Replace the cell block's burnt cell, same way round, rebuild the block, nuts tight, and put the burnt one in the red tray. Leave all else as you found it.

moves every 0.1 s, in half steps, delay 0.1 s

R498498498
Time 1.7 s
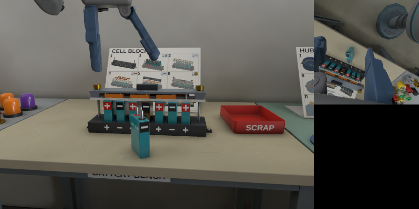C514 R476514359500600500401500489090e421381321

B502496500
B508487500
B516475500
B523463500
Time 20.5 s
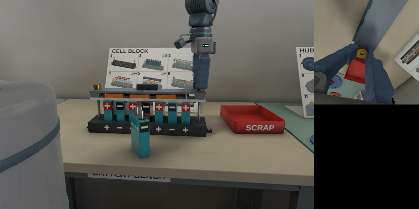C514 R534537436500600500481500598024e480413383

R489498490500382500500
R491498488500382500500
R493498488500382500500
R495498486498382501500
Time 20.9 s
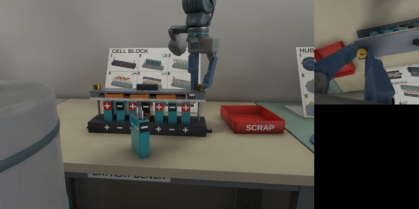C514 R532537434500600500412500548024e479411382

R499498486500382500500
R500498486500382500500
R503498486498382500500
R506498487499382498500
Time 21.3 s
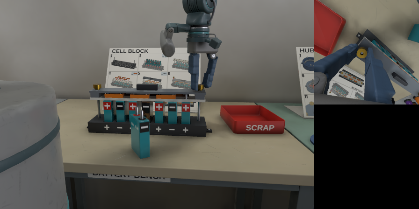C514 R532537431500600500407500463024e479410381

R508498489501384498500
R509498489500384500500
R510498493499382498500
R511498495501382497500
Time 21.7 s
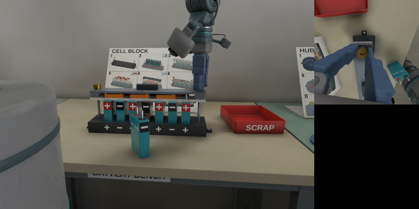C514 R534537430499600500469500405024e480410380

R512498498502386498500
R508498500500404498500
R506498499500430498513
R503498499501462498500
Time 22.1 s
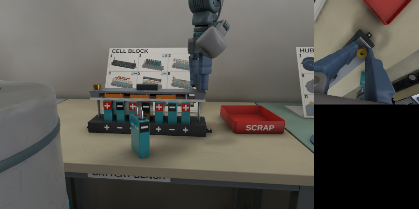C514 R536537430500600500544500410024e481411380

R501498498501486498500
hold
R497496498500508500500
R493496493500550500500
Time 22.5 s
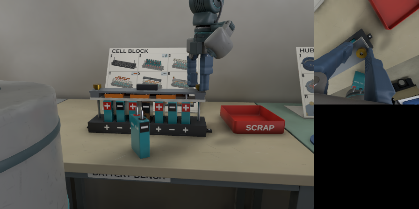C514 R537537430500600500554500416037e482411380

R489496488500594500500
R485496489500614500500
R484496496500618500500
R482498502500618500500
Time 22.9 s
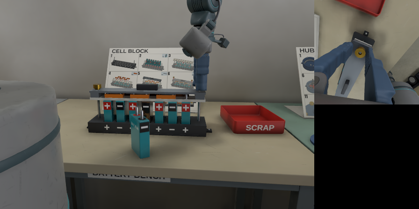C514 R535537428500600500489500401037e481410379

R483498506500618500500
R486496509500618500500
R490496510500618500500
R493498512500616500500
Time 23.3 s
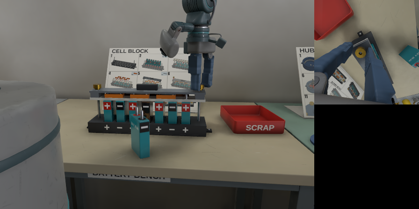C514 R532537430500600499416500445037e479409380

R493498514500616500500
R496498514500618500500
R501496512502618500500
R506496511502618500500
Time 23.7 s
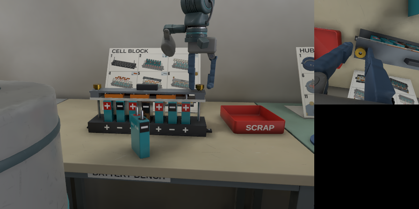C514 R531537434500600499404500529037e479410382

R509496511500616500500
R511498509500616500500
R513498506501618499500
R513496501501618498500
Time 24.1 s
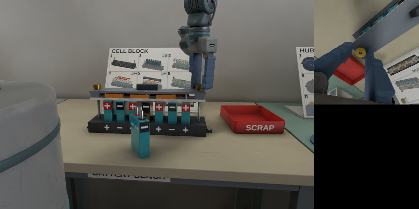C514 R534537436499600500461500592037e480413383

R513496498500616500500
R512496495500616500500
R513498492500618498500
R513496489499618498500
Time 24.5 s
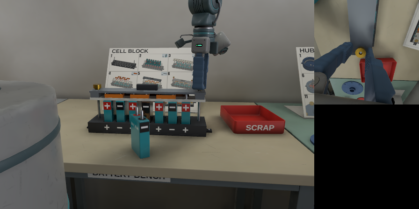C514 R537537436499600500546500589037e482414383

R510496486500618500500
R507496484500616500500
R503498483498612499500
R496496486498596499500
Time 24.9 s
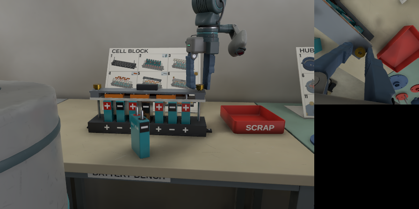C514 R539537434500600500598500522037e483414382

R491496489500572500463
R492496492500540500500
hold
R498498498
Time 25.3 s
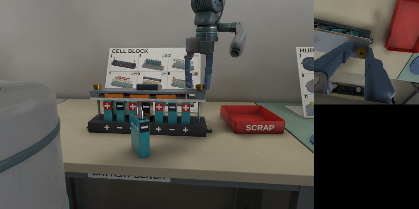C514 R538537432500600500597500478033e482412381

hold
hold
R500498498
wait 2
R501498504500450500500
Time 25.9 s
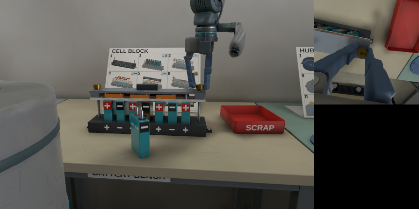C514 R538537432500600500598500478024e482412381

R500498508500402500500
R497498510502382500500
R495498509502382502500
R493498508502382501500
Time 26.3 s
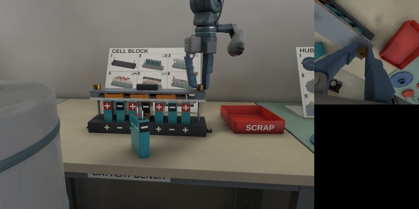C514 R538537434500600500594500534024e482413382

R491498506502382501500
R487498504500382500500
R487498501500382500500
R487498498501382502500
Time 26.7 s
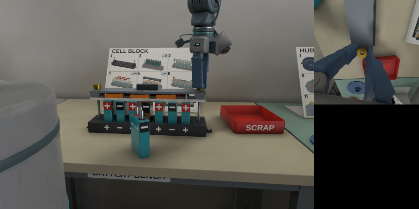C514 R536537435500600500534500594024e481413383

R485498496500382502500
R487498493500382500500
R489498490500382500500
R490498489500384500500
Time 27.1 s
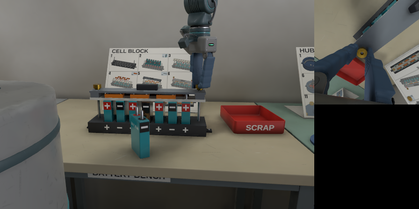C514 R534537435500600500449500586024e480412383

R493498487500384500500
R495498486500382500500
R498498484500382500500
R499498484500382500500
